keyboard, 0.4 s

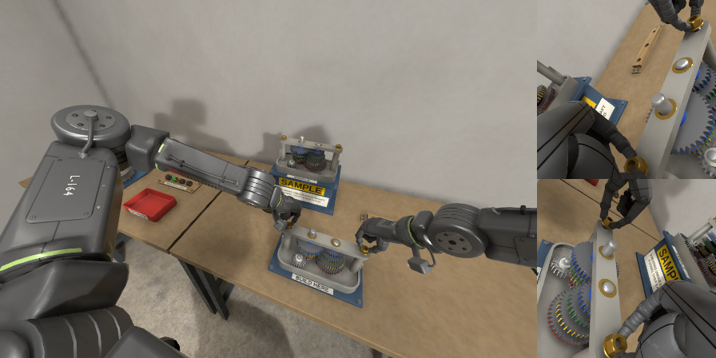R 253 430 257, 0 100 0, -58 0 81, 2, tips 8 29 104, 14 50 104, 6 37 60, -8 34 53, -18 33 48. L 58 428 332, -1 100 0, -81 -1 -58, 3, tips 13 -28 104, 15 -51 105, 5 -37 60, -8 -33 53, -18 -33 48. Base. Camera 576, 0 62 79, 100 0 0

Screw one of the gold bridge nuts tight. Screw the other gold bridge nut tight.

R> a1 r1 e20 x2 thumb 3 -1 1 index 0 1 0 middle 0 0 -3 ring 0 0 -1 little 0 0 -3 L> f1 e20 x3 thumb 1 -1 0 middle 0 0 -4 ring 0 0 -1 little 0 0 -3
